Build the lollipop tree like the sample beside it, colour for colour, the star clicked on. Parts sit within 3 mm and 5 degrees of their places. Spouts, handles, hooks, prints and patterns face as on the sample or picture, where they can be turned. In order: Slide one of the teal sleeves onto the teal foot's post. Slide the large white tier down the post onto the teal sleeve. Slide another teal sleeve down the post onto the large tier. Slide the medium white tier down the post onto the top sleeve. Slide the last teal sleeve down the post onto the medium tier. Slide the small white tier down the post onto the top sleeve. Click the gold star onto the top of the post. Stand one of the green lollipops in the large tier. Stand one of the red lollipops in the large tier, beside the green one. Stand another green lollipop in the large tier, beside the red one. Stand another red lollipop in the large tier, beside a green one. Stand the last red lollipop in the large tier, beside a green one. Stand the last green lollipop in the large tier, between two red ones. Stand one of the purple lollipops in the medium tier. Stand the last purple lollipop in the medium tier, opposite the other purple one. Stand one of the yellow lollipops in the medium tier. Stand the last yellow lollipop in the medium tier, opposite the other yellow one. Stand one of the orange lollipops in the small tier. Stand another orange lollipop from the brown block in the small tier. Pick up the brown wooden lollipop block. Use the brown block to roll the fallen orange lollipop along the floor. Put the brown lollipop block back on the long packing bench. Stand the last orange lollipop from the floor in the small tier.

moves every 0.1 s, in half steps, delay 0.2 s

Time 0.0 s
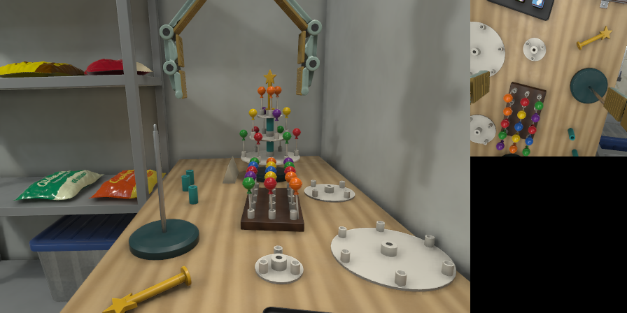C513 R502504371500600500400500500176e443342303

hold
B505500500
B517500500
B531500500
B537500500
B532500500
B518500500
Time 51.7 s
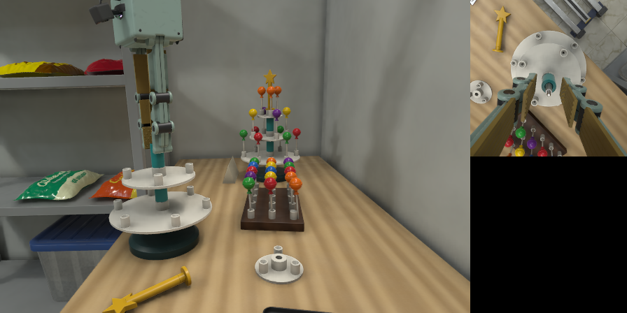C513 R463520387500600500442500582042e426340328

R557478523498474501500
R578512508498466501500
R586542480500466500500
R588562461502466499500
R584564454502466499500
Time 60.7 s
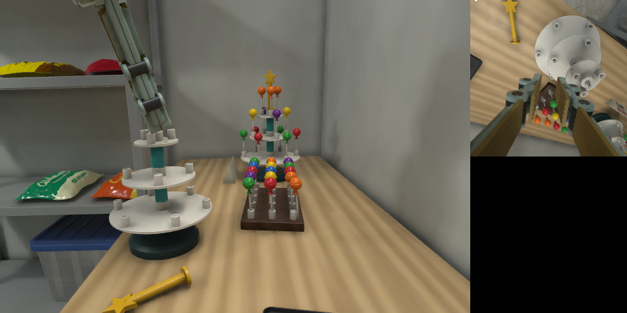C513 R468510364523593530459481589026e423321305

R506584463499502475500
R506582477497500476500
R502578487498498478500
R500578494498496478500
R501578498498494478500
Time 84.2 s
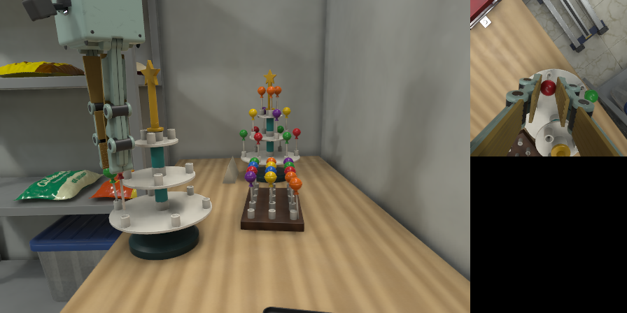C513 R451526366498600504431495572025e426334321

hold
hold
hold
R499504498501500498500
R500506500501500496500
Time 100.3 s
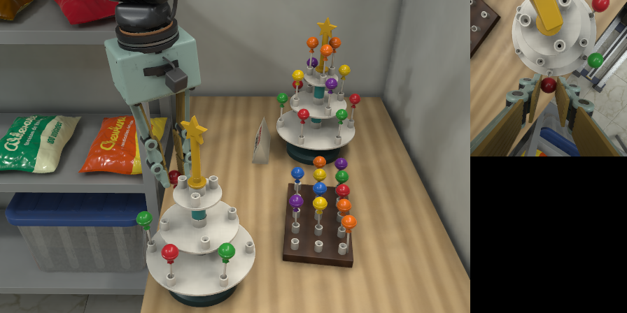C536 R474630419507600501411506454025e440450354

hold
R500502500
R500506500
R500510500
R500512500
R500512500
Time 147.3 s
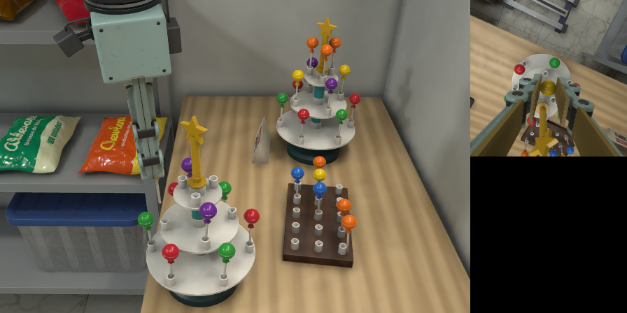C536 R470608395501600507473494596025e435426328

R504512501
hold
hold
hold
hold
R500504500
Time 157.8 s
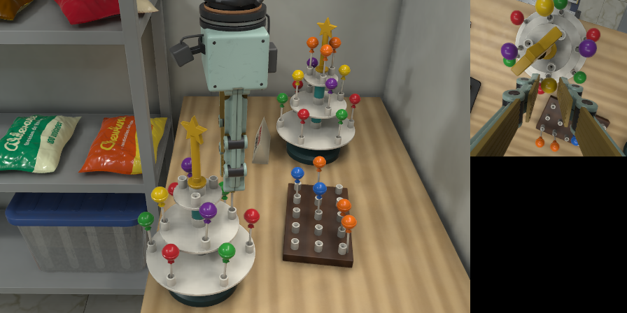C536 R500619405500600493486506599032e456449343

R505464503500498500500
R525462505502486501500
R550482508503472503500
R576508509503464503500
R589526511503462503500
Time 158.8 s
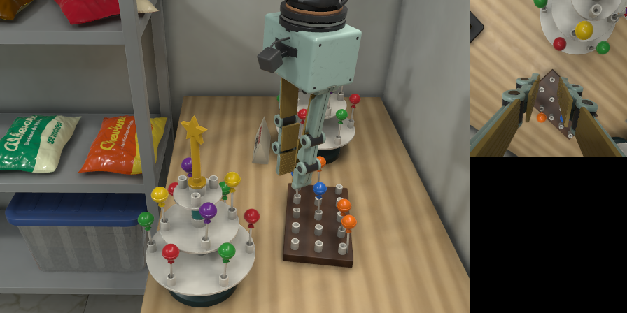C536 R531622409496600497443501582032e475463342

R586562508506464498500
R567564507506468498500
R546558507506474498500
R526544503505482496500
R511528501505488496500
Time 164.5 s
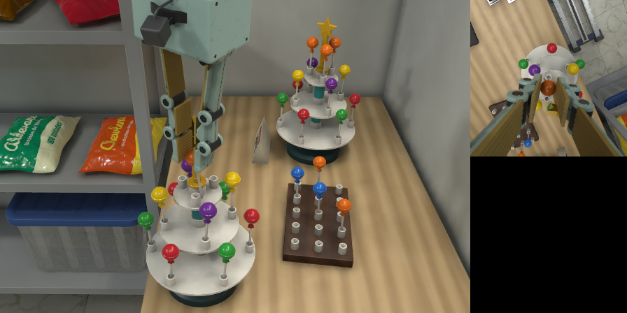C536 R487600391496600503418495556025e446428324

R500512500
R500510500500500500507
R500506500
hold
hold
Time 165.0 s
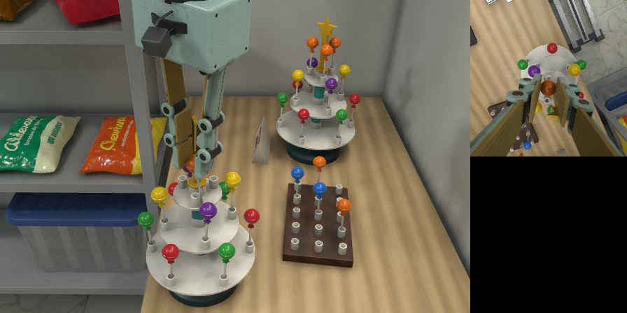C536 R487602391496600503418495556025e446429325

hold
hold
hold
hold
hold
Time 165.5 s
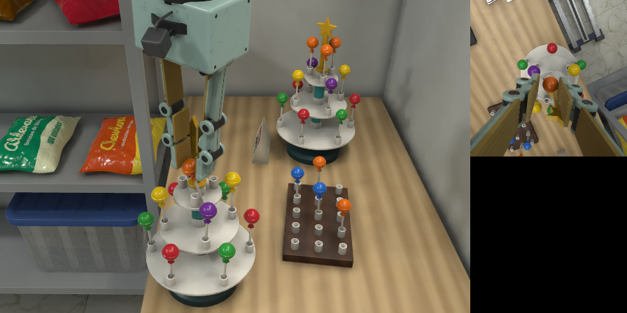C536 R487602391496600503418495556032e446429325

hold
hold
hold
R499482498
R501458498
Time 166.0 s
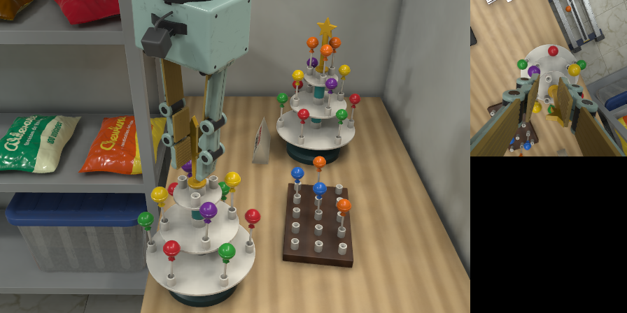C536 R487602391496600503418495556032e446429325

R506428498499500498500
R515412500
R535414498499500496500
R560434499
R581484505498500499500
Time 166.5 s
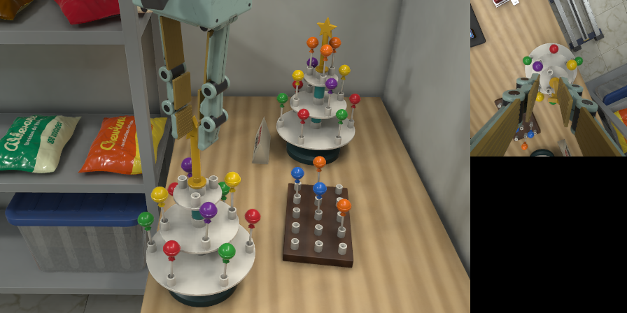C536 R490584390498600503418496556032e441421316

R591536510498500499500
R590568521497500497500
R586572529
R580572538500500494500
R580574543
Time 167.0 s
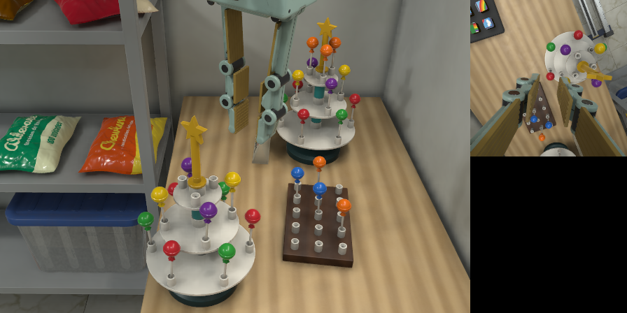C536 R510589393498600501417498556032e452428320

R575574548502500493500
R574574551502500493500
R571574554502500493500
R571572556502500493500
R569574555502500493500
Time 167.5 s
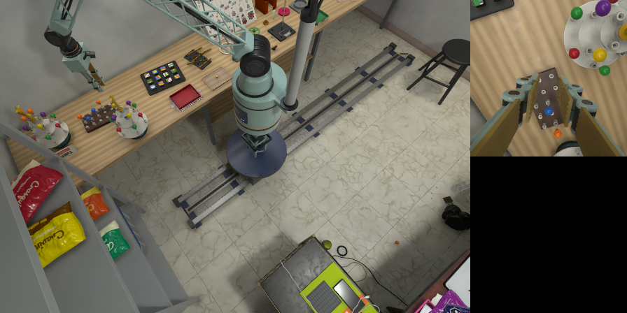C565 R297773497500600500505500400032e389616491

R417578523504500506500
R421582522
R427584520504500508500
R443580515
R460570509504500508500
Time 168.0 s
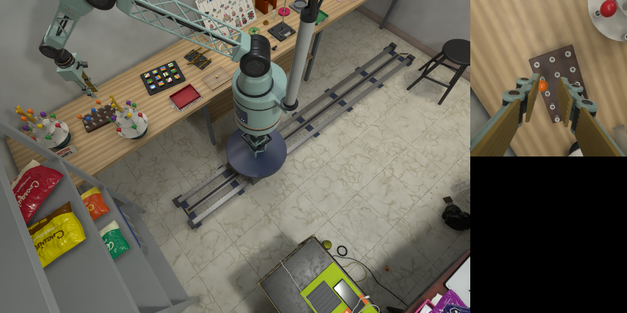C565 R276793503500600503505503400032e373642493

R479550505
R490532503
R497514501
R500506500
hold
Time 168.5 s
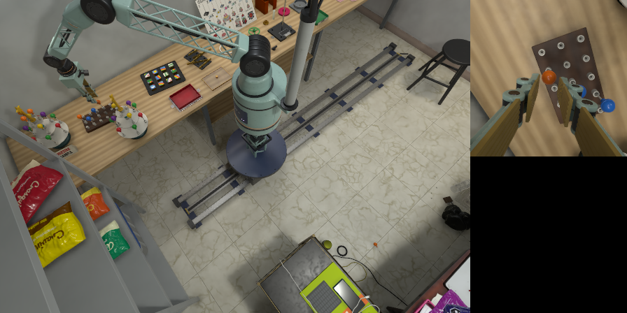C565 R270805504498600504505504400032e368652494

hold
hold
hold
hold
hold
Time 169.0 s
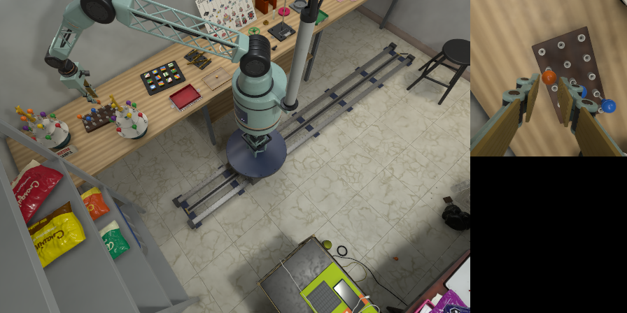C565 R270805504497600504505504400032e368651494

hold
hold
hold
hold
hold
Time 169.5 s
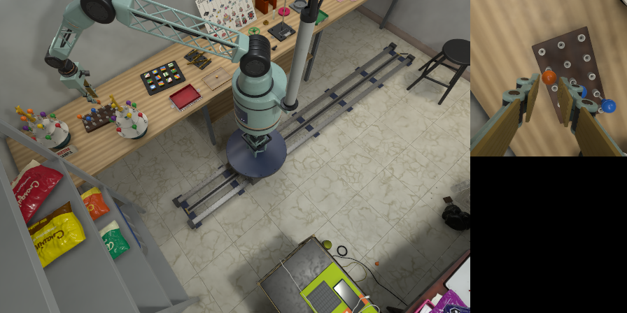C565 R270805504497600504505504400032e368651494

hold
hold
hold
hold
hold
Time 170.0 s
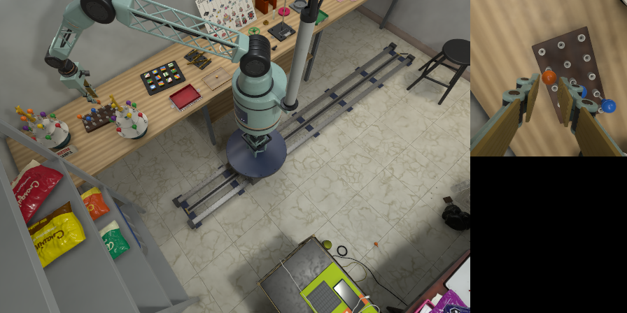C565 R270805504497600504505504400032e368651494

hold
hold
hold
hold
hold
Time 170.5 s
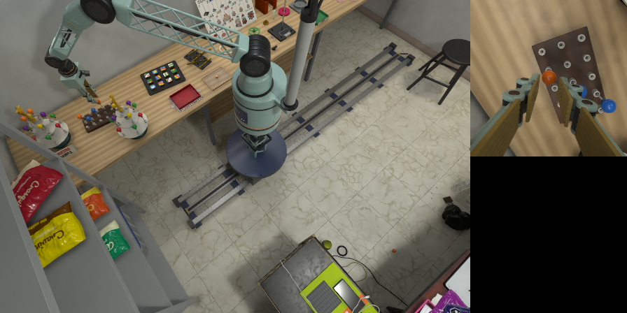C565 R270805504497600504505504400032e368651494

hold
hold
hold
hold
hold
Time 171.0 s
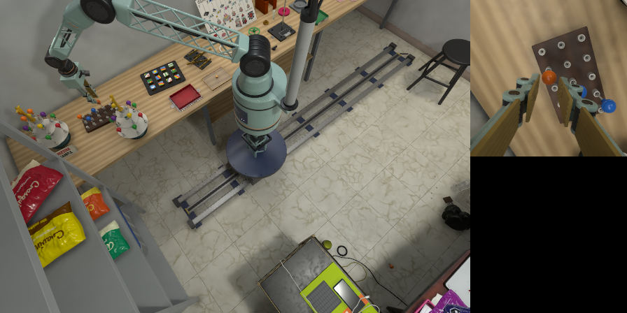C565 R270805504497600504505504400032e368651494

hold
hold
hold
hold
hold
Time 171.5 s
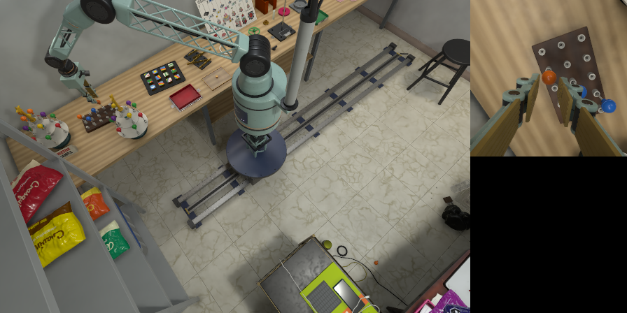C565 R270805504497600504505504400032e368651494

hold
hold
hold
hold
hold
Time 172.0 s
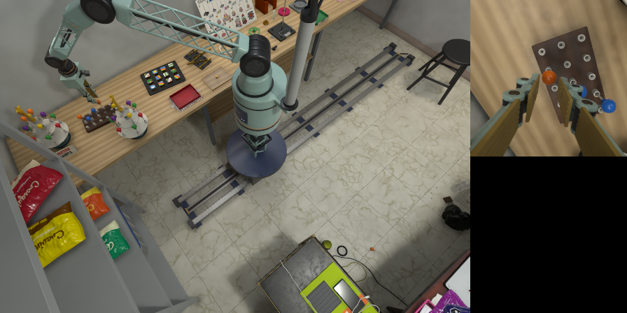C565 R270805504497600504505504400032e368651494

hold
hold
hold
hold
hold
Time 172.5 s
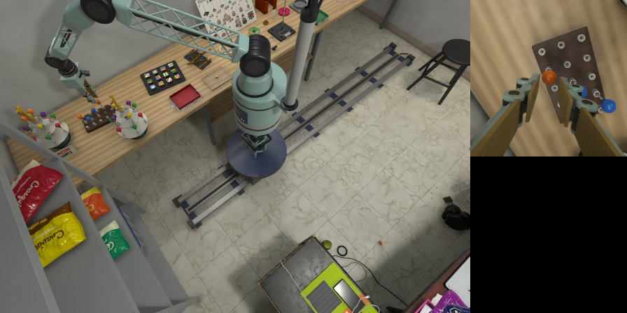C565 R270805504497600504505504400032e368651494

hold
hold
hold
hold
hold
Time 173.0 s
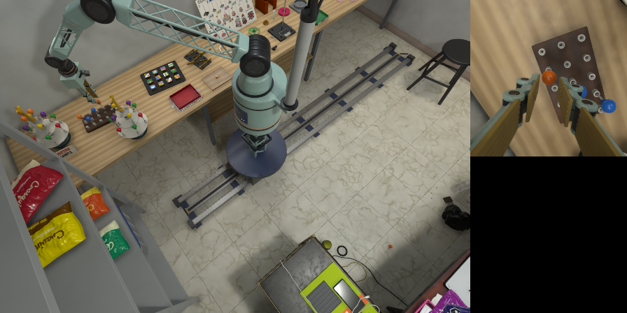C565 R270805504497600504505504400032e368651494

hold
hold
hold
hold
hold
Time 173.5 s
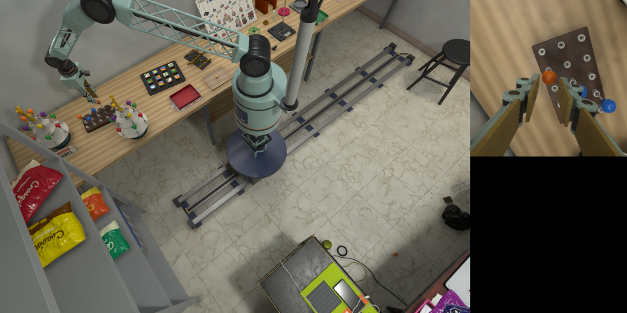C565 R270805504497600504505504400032e368651494

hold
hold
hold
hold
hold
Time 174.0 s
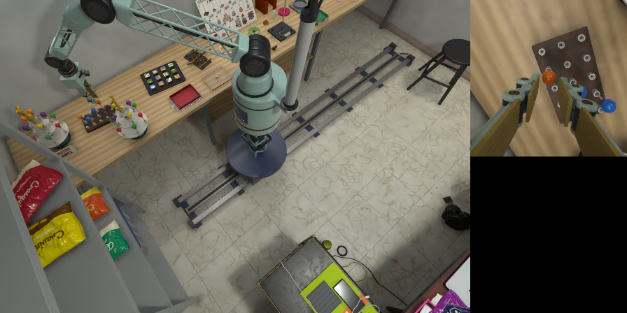C565 R270805504497600504505504400032e368651494

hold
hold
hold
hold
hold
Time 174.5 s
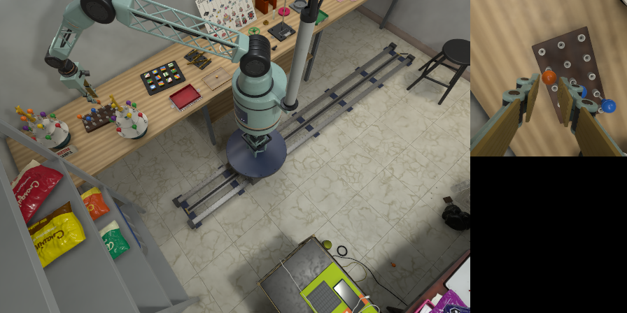C565 R270805504497600504505504400032e368651494

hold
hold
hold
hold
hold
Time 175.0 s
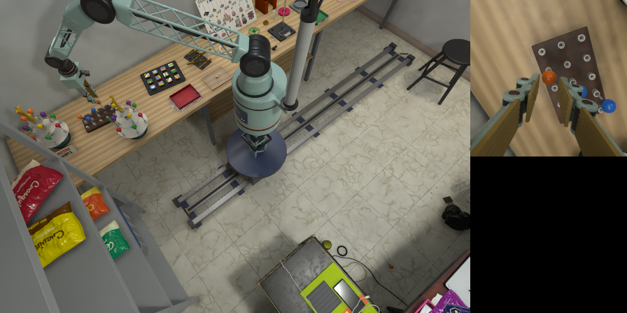C565 R270805504497600504505504400032e368651494

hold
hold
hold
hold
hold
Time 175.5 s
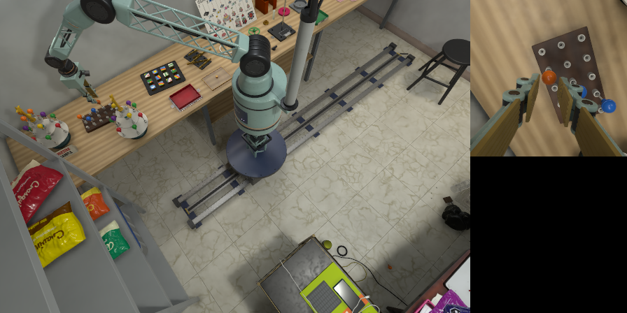C565 R270805504497600504505504400032e368651494

R499508502
R499518502501500498500
R499528502
R500530500
R500522500
R500512500
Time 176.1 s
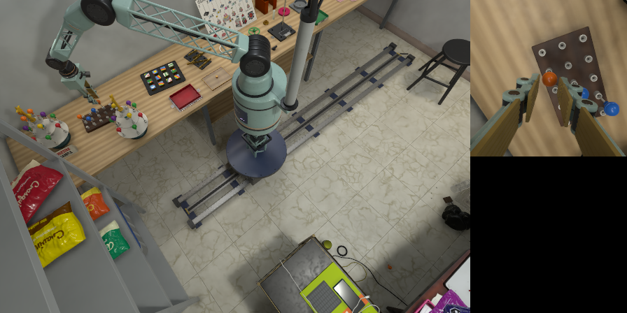C565 R270809504498600504505505400032e366655494

R500506500
hold
hold
R500498500500500500492
R500500500
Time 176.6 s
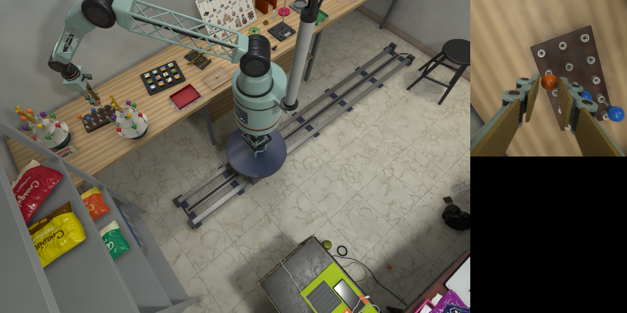C565 R270812504498600504505505400032e366656494

hold
hold
hold
hold
R501464498
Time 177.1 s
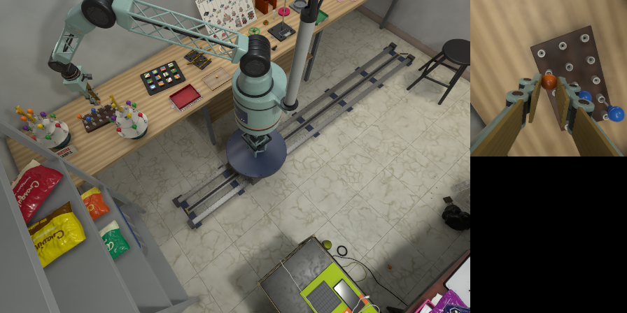C565 R270812504498600505505505400025e366656494

R504426495
R517400487500496500500
R530406477499492497500
R547412464498492495500
R559416456498492493500
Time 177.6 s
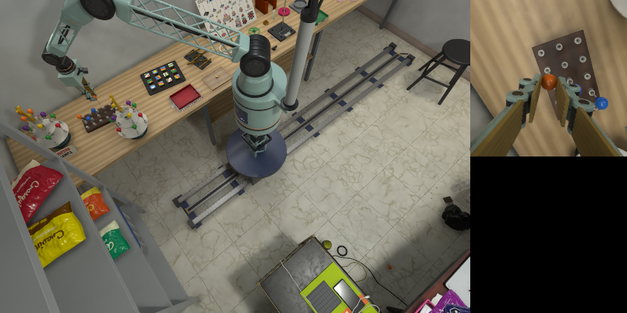C565 R272797503497600504507505400025e370647493

R566424450498492493500
R569430447498490493500
R571432445498492493500
R573434446499492491500
R574436444497492490500
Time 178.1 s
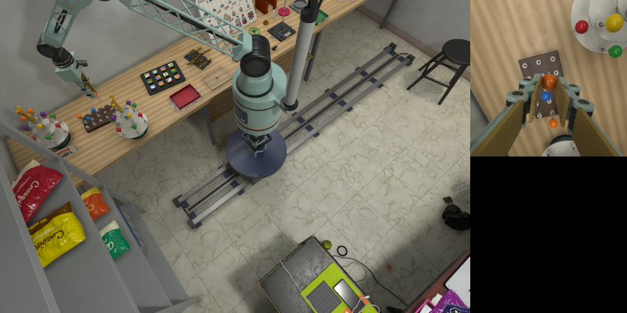C565 R290774489499600503515503401025e386620485

R574438444497492490500
R576442443497492490500
R579452442497490490500
R572474450496490492500
R560494458496492492500
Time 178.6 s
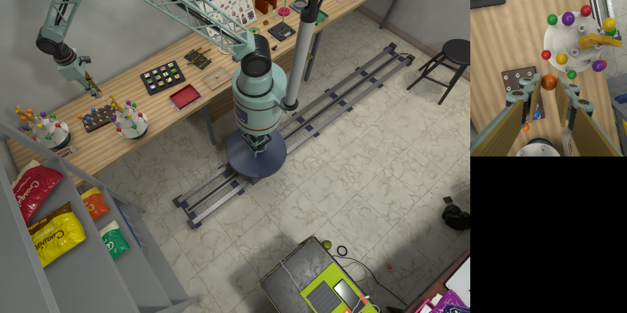C565 R310758474502600502523502403025e402602477

R539512474498494493500
R522518487
R508514495
hold
R500500500499500497500
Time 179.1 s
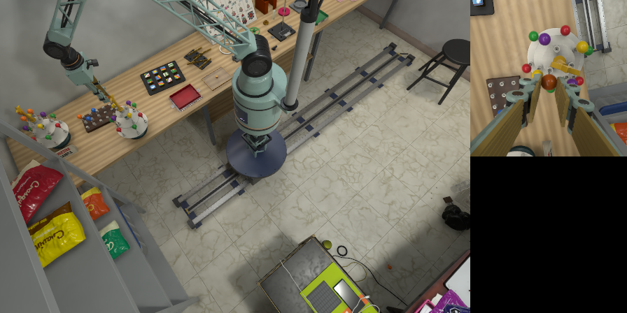C565 R320760468505600502527500404025e406599474

hold
hold
R500504500499500497500
R500508500
R500512500
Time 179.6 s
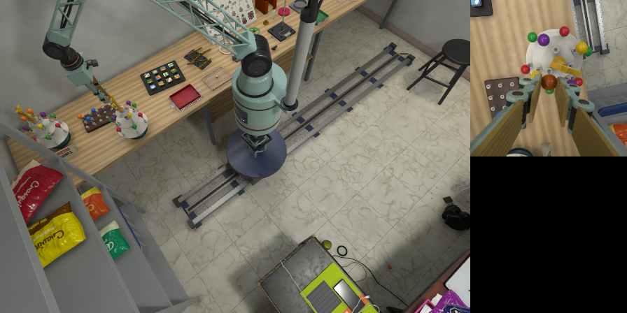C565 R320760468506600501527499404025e405600474

R503510499
R500512500
R500512500
R500512500
R500512500
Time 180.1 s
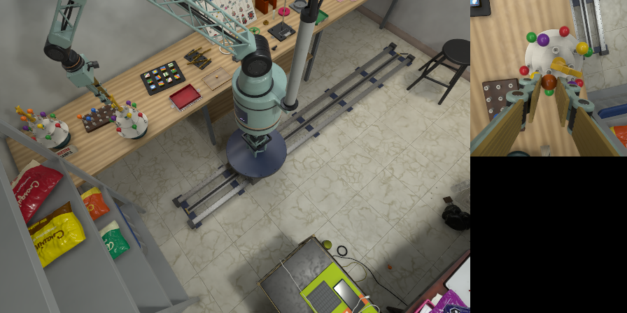C565 R320763468507600501527499404025e403602474

R500512500
R500510500500500500507
R500506500
hold
hold
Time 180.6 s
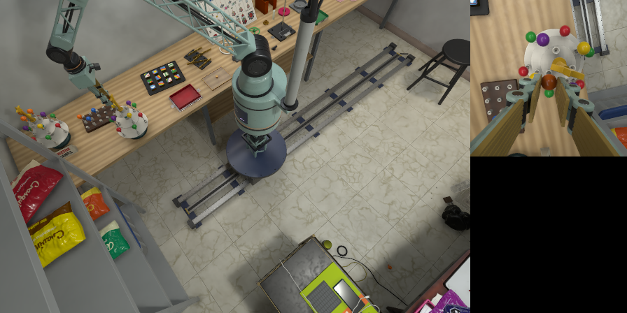C565 R320766468507600501527499404032e402603474

hold
hold
R500482500
R494464500500502500500
R463468503501510503500
R431492509503518503500
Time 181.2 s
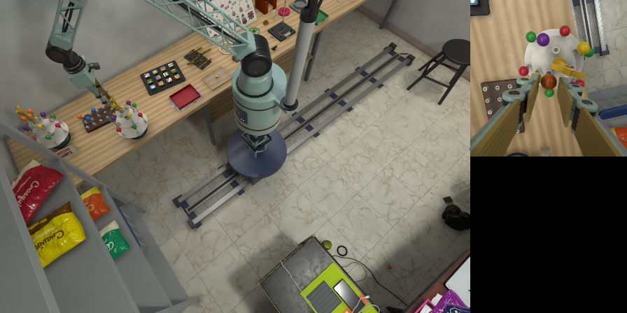C565 R319762468507600501527499404032e403601474

R408522513501520503500
R403540513501518503500
R403552515502518505500
R403556515502518507500
R405556516502518507500
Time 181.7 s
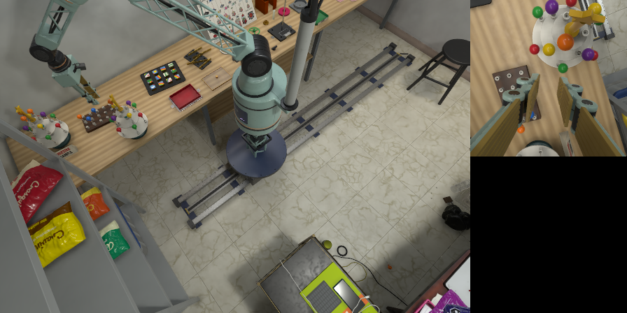C565 R300765470506600501512500401032e393612475

R403556515503518510500
R403558513503518510500
R405556514503516510500
R405560516501516509500
R408562513501518509500
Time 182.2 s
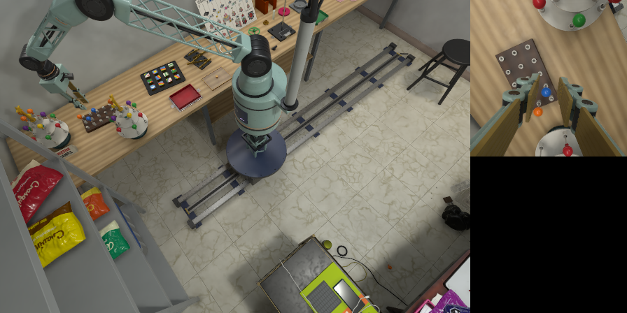C565 R272781474503600503494503400032e373641477

R412568512503518510500
R419572513503518510500
R436570511503516510500
R456562509501512509500
R475546504501508509500
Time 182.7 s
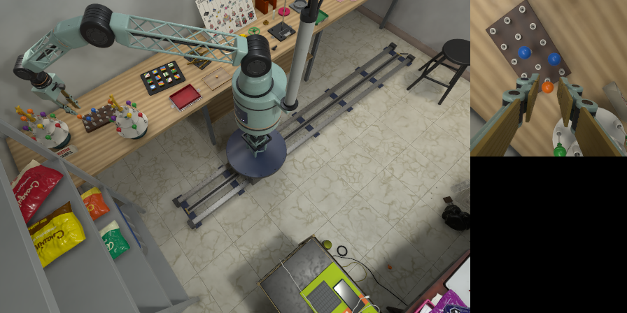C565 R251798477501600504478504402032e360671478

R489532502502506507500
R497516501
hold
hold
hold
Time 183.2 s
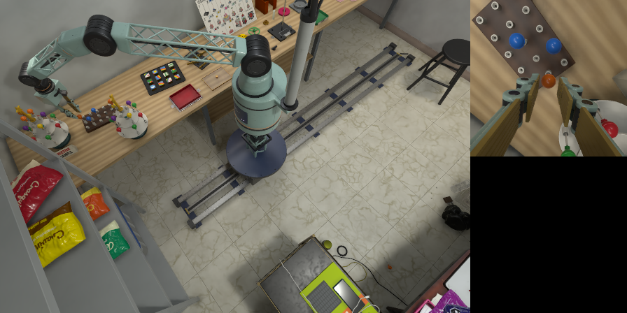C565 R248805478498600505474504404032e359676478

R500510500
R499518502
R499526502
R500528500499500502500
R500522500
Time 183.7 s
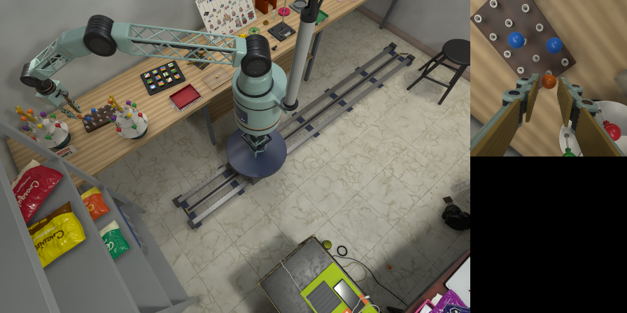C565 R247808478498600505474504404032e358678478

R500514500
hold
hold
hold
R498500499500500500492
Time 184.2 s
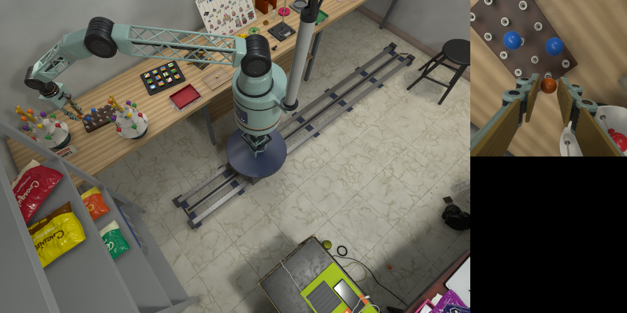C565 R248812478497600504474503404032e358679478

hold
hold
hold
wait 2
R502464501
R505426498500502500500
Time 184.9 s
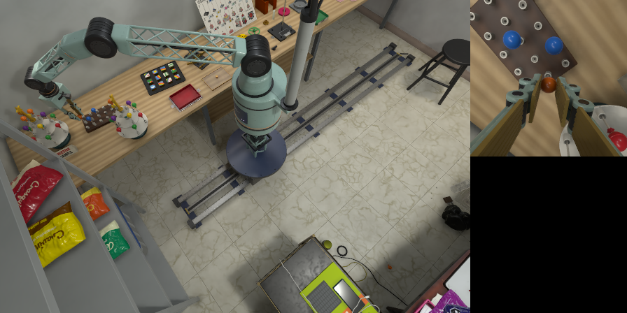C565 R247812478497600504474503404025e358679478

R519402488500510500500
R539412476500518500500
R560426465500520500500
R575430457500522500500
R581440453499522497500
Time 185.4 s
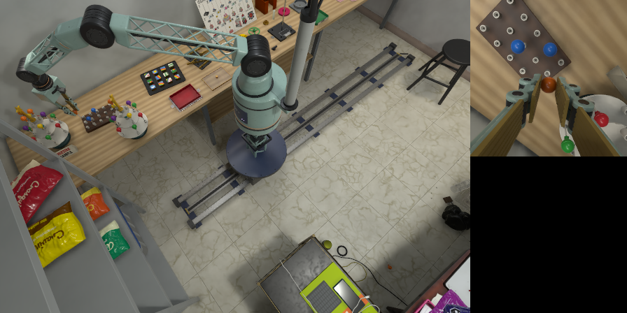C565 R253793475496600505465503406025e366656475

R584448452500522496500
R586452451500520496500
R587454449499520497500
R588454452499520497500
R588454452498520495500
